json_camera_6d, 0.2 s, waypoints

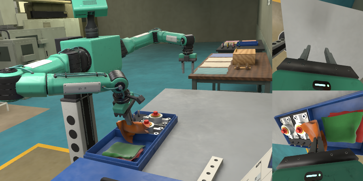R -27 132 1032, 21 80 56, -38 60 -71, 3. L 348 -127 1624, 7 96 28, 91 6 -41, 50. Base. Camera 526, -7 -96 -27
{"right": {"position": [-0.027, 0.132, 1.032], "rotation": [0.902, 0.065, -0.427, -0.377, 0.599, -0.707], "gripper": 0.003}, "left": {"position": [0.348, -0.127, 1.624], "rotation": [0.408, -0.280, 0.869, 0.911, 0.056, -0.409], "gripper": 0.050}, "base": [0.000, 0.000, 0.000]}

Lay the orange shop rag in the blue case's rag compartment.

{"right": {"position": [-0.038, 0.162, 1.012], "rotation": [0.900, 0.067, -0.431, -0.378, 0.612, -0.695], "gripper": 0.000}, "left": {"position": [0.348, -0.127, 1.624], "rotation": [0.408, -0.279, 0.869, 0.911, 0.056, -0.409], "gripper": 0.050}, "base": [0.000, 0.000, 0.000]}
